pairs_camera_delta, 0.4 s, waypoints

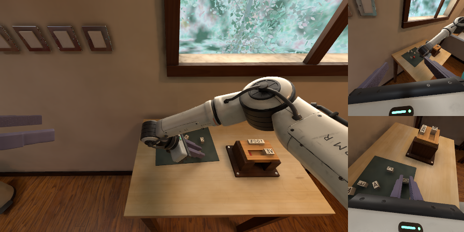R 107 151 582, 68 39 62, 25 67 -70, 21. L -306 25 318, 63 -5 78, 77 21 -61, 128. Base. Camera 1348, 0 -72 -70

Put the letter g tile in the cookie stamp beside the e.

R: position x=+12 y=-40 z=-41 rotation rx=+0.1 ry=+1.2 rz=+1.3 grip=-9
